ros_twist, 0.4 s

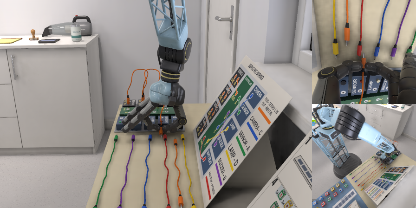R 674 93 12, -17 5 -98, -95 26 18, 4, tips 0 -16 156, 30 116 165, 0 11 159, -30 118 163. Base. Camera 339 -862 463, 30 89 -33, 95 -33 -2

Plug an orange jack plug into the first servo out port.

twist: {linear: {x: 0.003, y: 0.020, z: 0.091}, angular: {x: 0.15, y: -0.05, z: -0.04}}
gripper: {position: 0.000}
thumb: {thumb_x: 0.000, thumb_y: 0.003, thumb_z: 0.002}
index: {index_x: 0.000, index_y: -0.010, index_z: 0.006}
middle: {middle_x: 0.000, middle_y: -0.004, middle_z: 0.001}
ring: {ring_x: 0.000, ring_y: -0.024, ring_z: 0.016}
cmd_vel: {linear: {x: 0.000, y: 0.000}, angular: {z: 0.000}}
